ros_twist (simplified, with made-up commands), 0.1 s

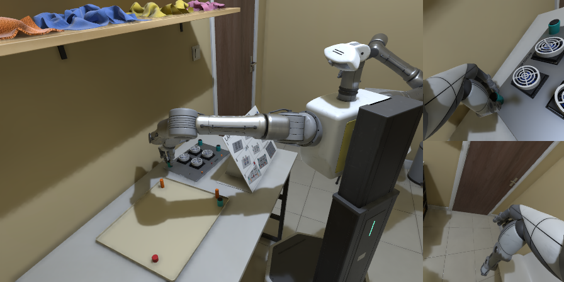R 426 -522 362, 0 0 -100, 100 0 0, 104, tips 9 -10 133, 25 112 135, 7 113 135, -11 113 131. L 614 557 43, 0 0 -100, -99 -13 0, 19, tips 15 -32 134, 25 -67 135, 6 -67 135, -11 -47 60. Base. Camera -539 856 819, 78 -38 -49, -46 -89 -5

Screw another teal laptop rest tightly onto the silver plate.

right_twist: {linear: {x: 0.000, y: 0.000, z: 0.000}, angular: {x: 0.00, y: 0.00, z: 0.00}}
right_gripper: {position: 0.104}
right_thumb: {thumb_x: 0.000, thumb_y: 0.000, thumb_z: 0.000}
right_index: {index_x: 0.000, index_y: 0.000, index_z: 0.000}
right_middle: {middle_x: 0.000, middle_y: 0.000, middle_z: 0.000}
right_ring: {ring_x: 0.000, ring_y: 0.000, ring_z: 0.000}
left_twist: {linear: {x: 0.000, y: 0.000, z: 0.000}, angular: {x: 0.02, y: 0.02, z: -0.06}}
left_gripper: {position: 0.004}
left_thumb: {thumb_x: -0.001, thumb_y: 0.009, thumb_z: 0.006}
left_index: {index_x: 0.000, index_y: 0.000, index_z: 0.000}
left_middle: {middle_x: 0.000, middle_y: 0.000, middle_z: 0.000}
left_ring: {ring_x: 0.000, ring_y: 0.000, ring_z: 0.000}
cmd_vel: {linear: {x: 0.000, y: 0.000}, angular: {z: 0.00}}
